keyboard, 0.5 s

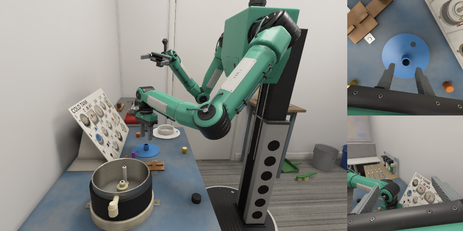R -109 40 995, -41 8 -91, -90 -21 38, 110. L -118 391 817, 0 100 -1, -75 1 66, 44. Base. Camera 471, 1 32 95, 100 -4 0

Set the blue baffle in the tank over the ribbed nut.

R> s1 L> f6 w2
